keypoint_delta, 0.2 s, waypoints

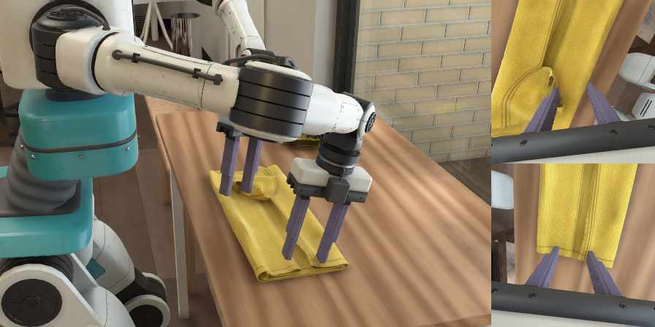R 101 600 908, -25 97 -6, 94 26 23, 54. L -22 598 1148, -17 97 -19, -67 -26 -70, 55. Base. Camera 638, 0 43 90, 100 0 0

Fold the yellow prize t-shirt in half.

R489500497 L491500490500500501500500501
